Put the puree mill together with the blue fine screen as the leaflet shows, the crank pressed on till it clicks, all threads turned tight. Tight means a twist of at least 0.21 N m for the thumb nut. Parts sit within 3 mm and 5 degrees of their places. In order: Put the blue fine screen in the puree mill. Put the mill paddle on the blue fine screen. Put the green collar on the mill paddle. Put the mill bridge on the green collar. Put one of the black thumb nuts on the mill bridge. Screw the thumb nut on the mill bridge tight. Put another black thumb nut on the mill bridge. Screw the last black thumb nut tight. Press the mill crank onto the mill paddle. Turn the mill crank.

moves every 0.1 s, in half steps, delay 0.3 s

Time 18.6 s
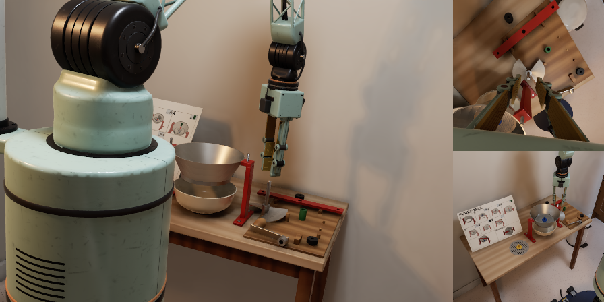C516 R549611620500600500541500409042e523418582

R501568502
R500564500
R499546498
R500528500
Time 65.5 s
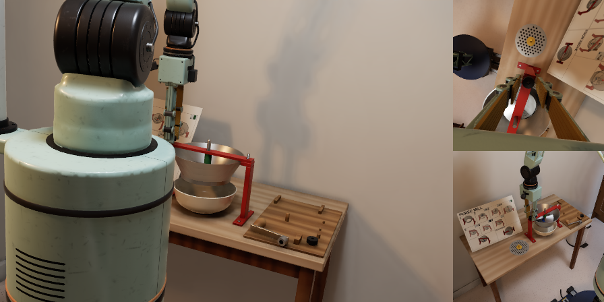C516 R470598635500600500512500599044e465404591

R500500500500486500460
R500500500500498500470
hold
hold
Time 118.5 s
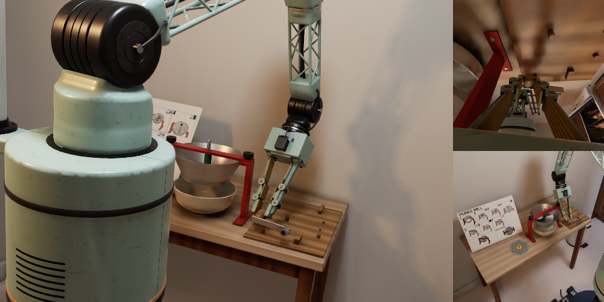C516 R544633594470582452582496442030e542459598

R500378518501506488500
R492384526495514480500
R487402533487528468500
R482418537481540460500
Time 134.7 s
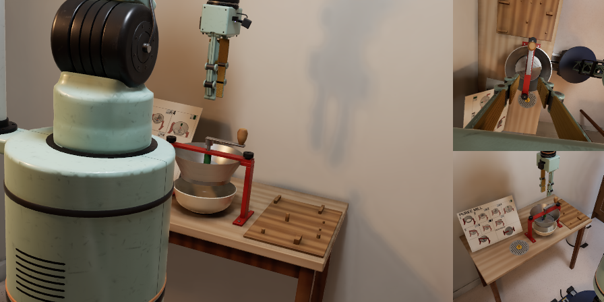C516 R500559624500600500465500406050e478380557

done
